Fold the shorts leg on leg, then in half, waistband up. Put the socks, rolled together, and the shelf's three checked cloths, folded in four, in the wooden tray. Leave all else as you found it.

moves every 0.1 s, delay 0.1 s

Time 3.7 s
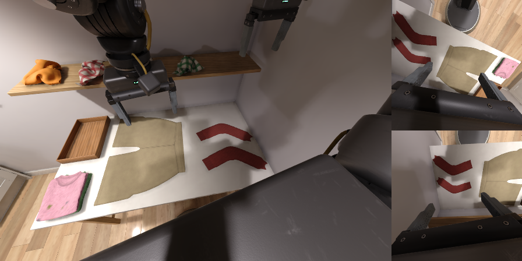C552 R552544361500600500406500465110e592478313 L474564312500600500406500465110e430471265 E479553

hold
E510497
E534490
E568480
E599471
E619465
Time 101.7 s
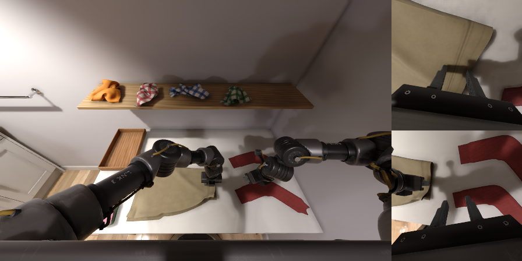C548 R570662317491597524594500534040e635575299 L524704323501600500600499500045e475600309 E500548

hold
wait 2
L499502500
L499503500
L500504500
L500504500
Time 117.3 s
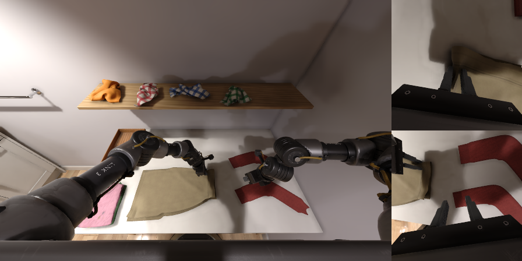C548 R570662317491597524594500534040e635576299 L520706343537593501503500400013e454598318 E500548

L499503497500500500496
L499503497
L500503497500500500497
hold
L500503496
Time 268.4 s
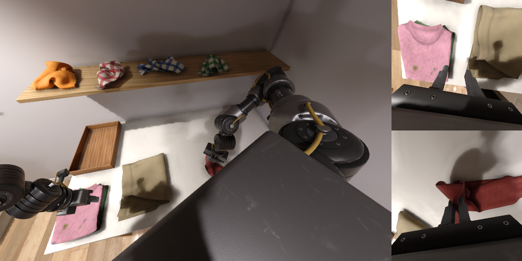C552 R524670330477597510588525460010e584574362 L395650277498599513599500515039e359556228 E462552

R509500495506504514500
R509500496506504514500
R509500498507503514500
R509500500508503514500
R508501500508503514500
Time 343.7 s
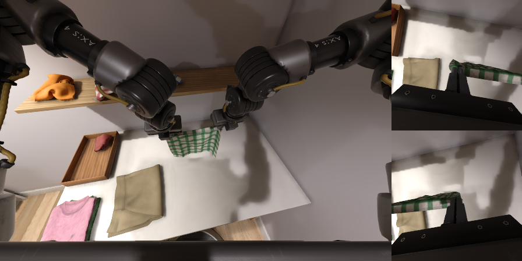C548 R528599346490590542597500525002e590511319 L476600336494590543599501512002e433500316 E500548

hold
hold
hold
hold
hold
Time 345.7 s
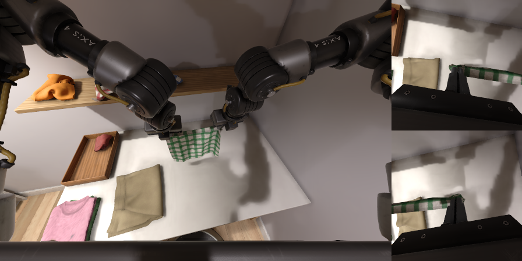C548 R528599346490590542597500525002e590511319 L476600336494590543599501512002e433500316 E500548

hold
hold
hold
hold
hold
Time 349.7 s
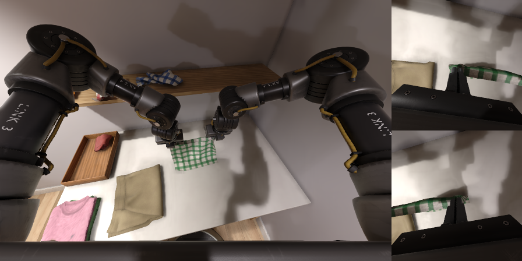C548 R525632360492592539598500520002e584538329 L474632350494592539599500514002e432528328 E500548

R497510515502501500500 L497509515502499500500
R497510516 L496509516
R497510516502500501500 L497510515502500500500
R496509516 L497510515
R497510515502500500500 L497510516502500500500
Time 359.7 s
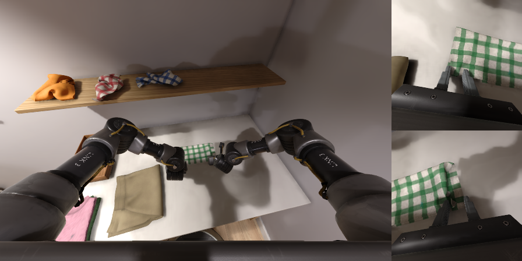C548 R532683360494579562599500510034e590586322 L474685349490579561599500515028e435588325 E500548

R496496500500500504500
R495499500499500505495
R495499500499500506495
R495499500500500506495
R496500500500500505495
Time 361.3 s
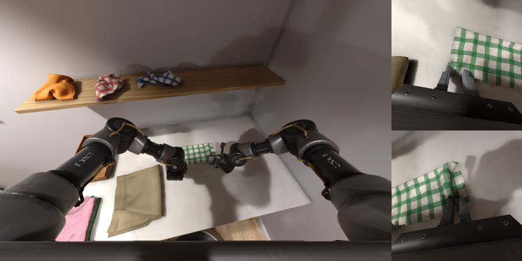C548 R529684360485578561599512510013e592587321 L474685349490579561599500515028e435588325 E500548

R500502499
hold
R501501500
R503501500
R505501500
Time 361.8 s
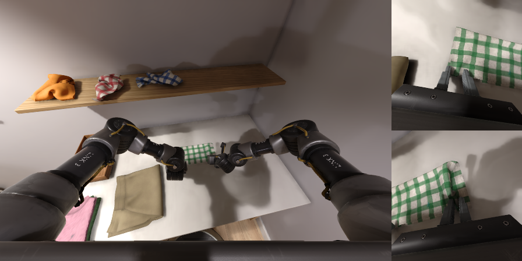C548 R530685360484578560599513510013e593587321 L474685349490579561599500515028e435588325 E500548

R506502500
R506502500
R506502500
R507502500
R507502500
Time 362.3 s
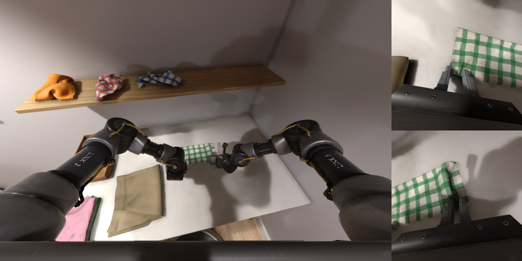C548 R532685360484578560599513510012e595587321 L474685349490579561599500515028e435588325 E500548

R507502500
R507502500
R506502500
hold
hold
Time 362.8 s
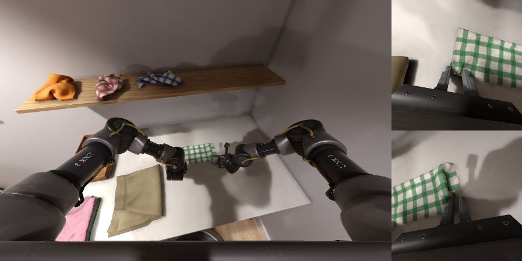C548 R535685360484578561599513510012e597586320 L474685349490579561599500515028e435588325 E500548

hold
R502497499 L499496500
R503490499500499499503e508497498 L499491499500500500503
R502483500 L500485499
R503479499500500500505 L500482498500500500506
R504478500499499499500 L500484499499499500500
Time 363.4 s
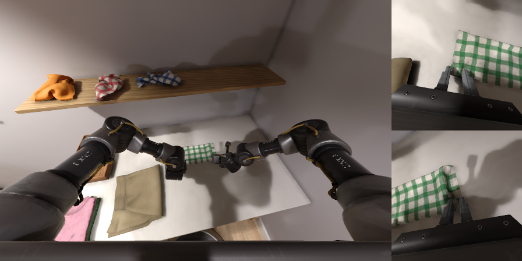C548 R536681359484578560599512511015e600585319 L474681348491579561599500515029e434586325 E500548

R507480502498498497503 L501488500498499500500
R509481505498498496500 L504489503497500500500
R513483505497498496503 L507490505497500499505
R515482506497498496500 L510490507497499499500
R516482507498497496503 L512490507497499499500
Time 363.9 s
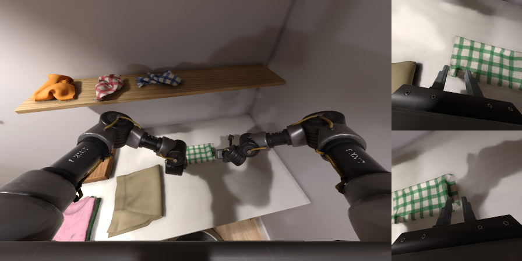C548 R540670361486581557599508513024e604576320 L476674349491581558599500516039e434582327 E500548

R515483507498497496500 L514491509497500500500
R515483508498498496503 L516492511496500500505
R515482508498498496500 L517492511496500499500
R514482507497498496500 L517493511497500499500
R511481506497497497500e505478501 L518494512497499499500
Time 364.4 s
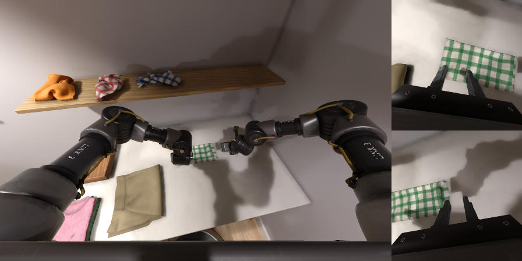C548 R549660365490584553598501518030e610564321 L484669355491585552599500517044e439577328 E500548

R509480505498497499500 L519495512497499499505
R509480504498497499500 L518496511497500499500
R508479504498498499500 L517497510497500500500
R507478505498498499500 L516498510497500500500
R507478504498497500500 L516500509497499499500
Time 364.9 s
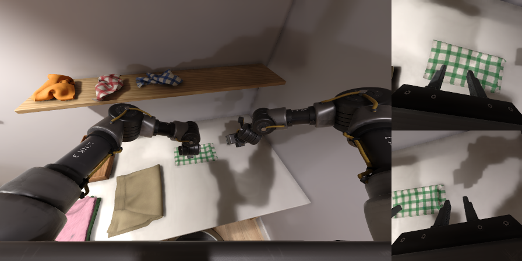C548 R554650368489586550597499522030e613555320 L493667360491588547598500518049e446575328 E500548

R507478504497497500500 L515503508497499499500
R506479504497497499500 L514506507497499499500
R504482503 L512505505497499499500
R503488502499499500500 L508504504
R501494501 L504502502
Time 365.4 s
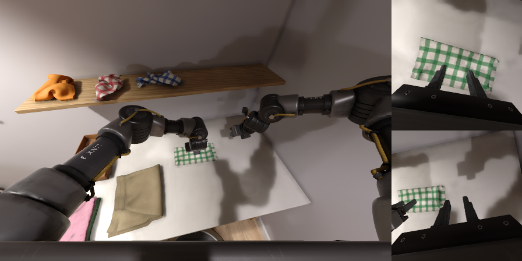C548 R557639370488588546596499527030e616547318 L500669365492590542598500519049e453576327 E500548

hold
L500500500
hold
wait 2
L499504500
L499508501499501500500
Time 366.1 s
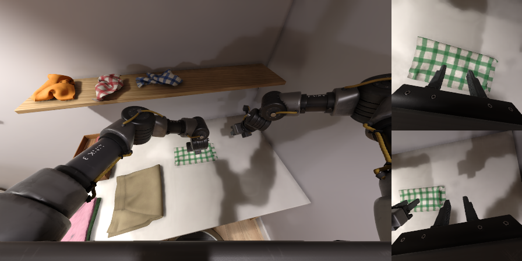C548 R557637370487588545596500527030e617546317 L502669365492591542598500519049e455577327 E500548

L499512501
L499515501500501500500
L498517501500502500500
L498517502
L498517501500502500500
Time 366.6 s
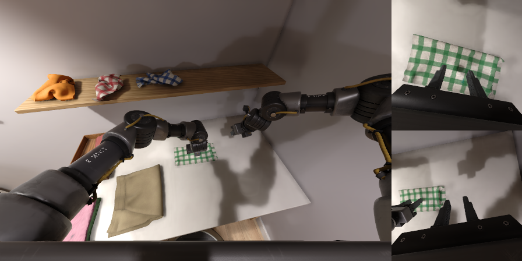C548 R557637370487588545596500527030e617546317 L501676366493591541598500517049e455581325 E500548

L499516501
L499513501
L499508501501501500500
hold
L500501500
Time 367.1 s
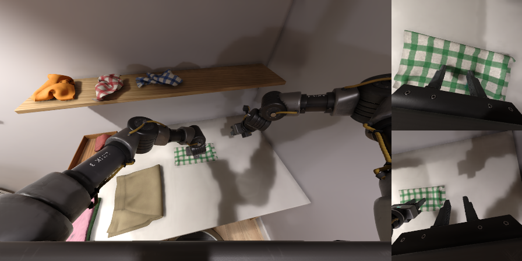C548 R557637370487588545596500527030e617546317 L500684366493591542599501515049e456586323 E500548

hold
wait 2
L500501500
L500502500500500499500
L500502501
L500502501500500500497
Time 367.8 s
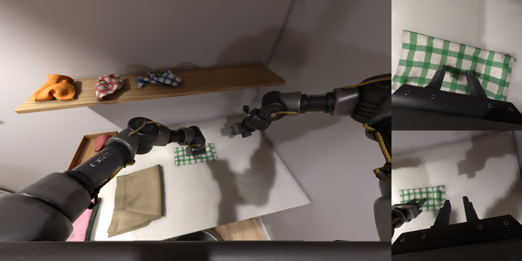C548 R557637370487588545596500527030e617546317 L501685367494591542599500515049e456586323 E500548

hold
L500501500
L500502501500500500497
hold
L500503500500500500497
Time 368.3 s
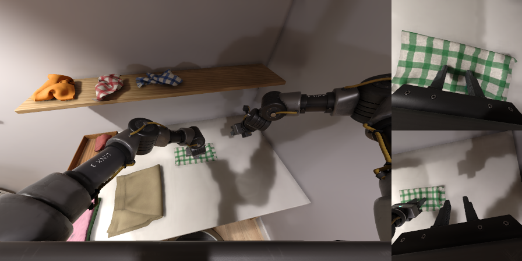C548 R557637370487588545596500527030e617546318 L501685367494591542599500515043e456587323 E500548

hold
L499503500499500500497
hold
L499503501500500500497
R500500500
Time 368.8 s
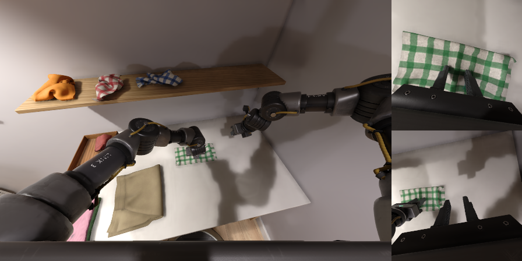C548 R557637370487588545596500527030e617546318 L501685367494591541599500515035e456587323 E500548

L499502500500500500497
hold
L500503500500500500497
hold
L499503500499500500497
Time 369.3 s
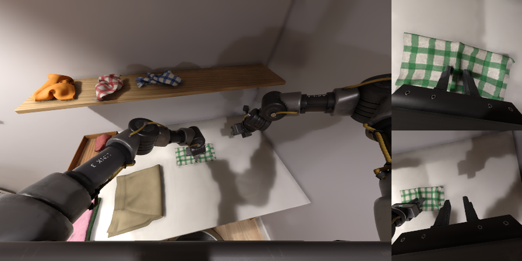C548 R557637370487588545596500527030e617546317 L501685367494591542599500515029e456587323 E500548

hold
L500503500500500500497
hold
L499503500500500500497
hold
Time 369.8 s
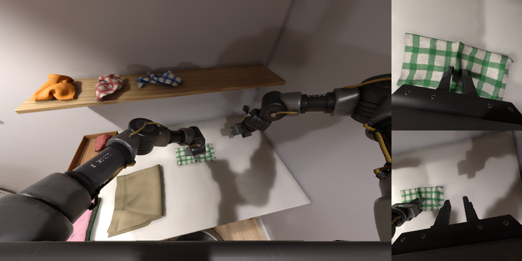C548 R557637370487588545596500527030e617546318 L501685368494591542599500515021e456587323 E500548

L499503500499500500497
hold
L500503500500500500497
hold
L500503500500500500497
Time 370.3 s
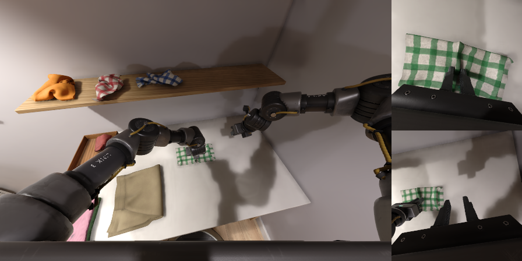C548 R557637370487588545596500527030e617546318 L501685368494591542599500515016e456587323 E500548

hold
L499503500499500500497
hold
L499503500500500500497
hold
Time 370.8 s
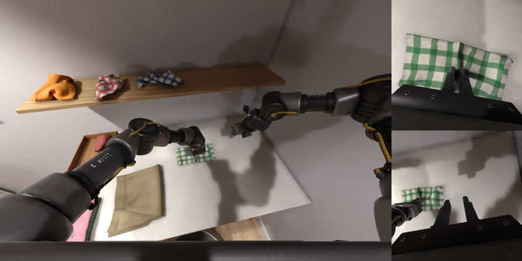C548 R557637370487588545596500527030e617546318 L501685368494591542599500515010e456587323 E500548

L500503500
hold
hold
L500501500500500500497
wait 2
L500500500
L500498500
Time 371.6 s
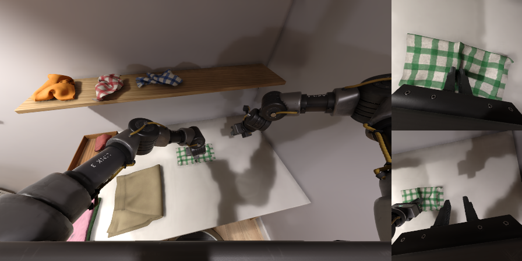C548 R557637370487588545596500527030e617546317 L501685367494591542599500515009e456587323 E500548

L500494500
L500489500499500500497
L500485499
L500483499
L499483499
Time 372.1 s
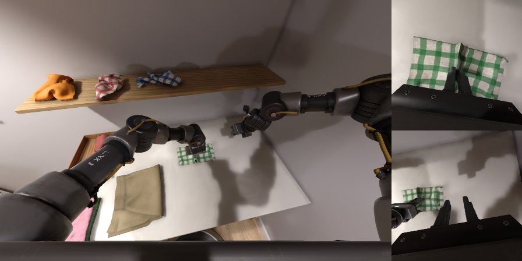C548 R557637370487588545596500527030e617546317 L501681367494591541599500515007e455584324 E500548

L499484499
L500483500
L500483499
L500483499
L499484500
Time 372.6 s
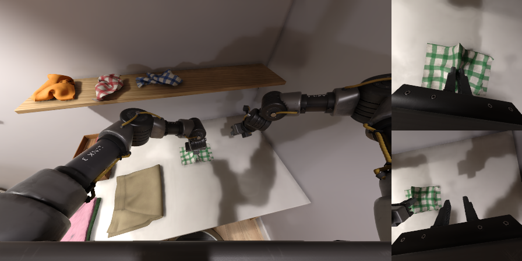C548 R557637370487588545596500527030e617546317 L500671367494591541599500515007e452577327 E500548

L499484500
L498483500
L497484499
L498484499
L498483499
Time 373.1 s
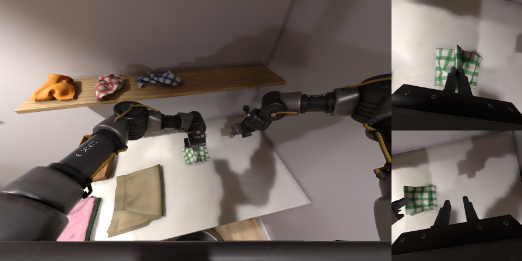C548 R557637370487588545596500527030e617546317 L500662366494591541599500515007e450571329 E500548

L497483499
L496483499
L496484499e495486503
L496485499e497482503
L496487500e500483502
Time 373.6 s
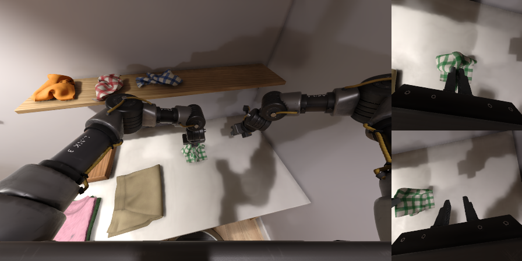C548 R557637370488588545596500528030e617546317 L498653366494591541599500515007e447564330 E500548

L498490500e501487501
L499496499e499493501
hold
hold
hold
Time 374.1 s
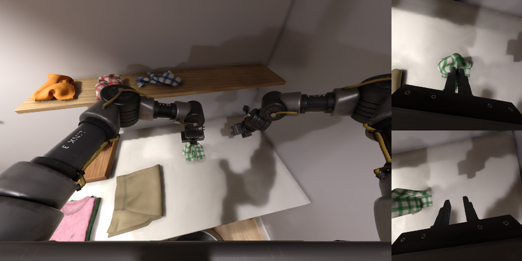C548 R557637370488588545596500527030e617546317 L497650366494591541599500515007e447560331 E500548

hold
hold
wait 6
L499502504
L498504509501500500500
L497507513502500500500
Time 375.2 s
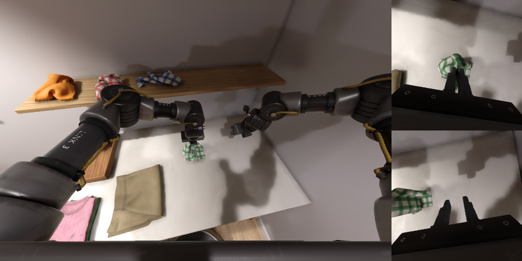C548 R557637370487588545596500527030e617546317 L497651368494591541599500515007e447561331 E500548

L496509516502500500500
L497510517502500500500
L497510517502500500500
L497510515502500501500
L497511515502499501500
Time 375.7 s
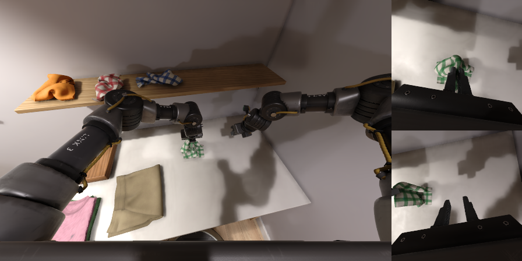C548 R557637370488588545596500527030e617546317 L495655376493590544599500515007e448564330 E500548

L497512515503499500500
L497512514
L497512514502500500500
L498512514502500500500
L499514513502501500500
